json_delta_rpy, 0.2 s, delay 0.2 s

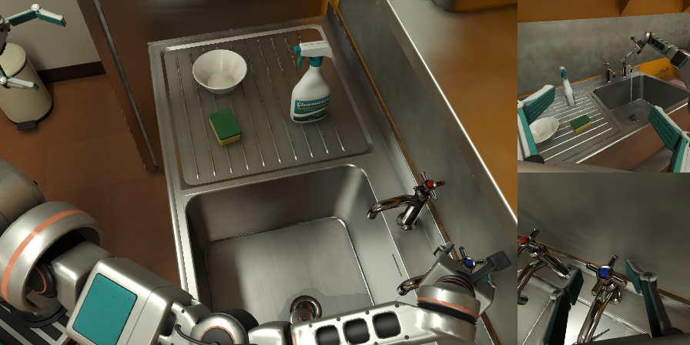R 513 -947 1080, 73 -14 -67, -19 -98 0, 72. L 401 -30 1250, 32 -94 -15, -92 -26 -29, 144. Camera 38 -775 1915, 44 28 -85, 53 -85 0

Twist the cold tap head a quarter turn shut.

{"right": {"position": {"x": 1.0, "y": 0.2, "z": -1.0}, "rotation": {"roll": 0.1, "pitch": 0.2, "yaw": -0.3}, "grip": 0.22}}
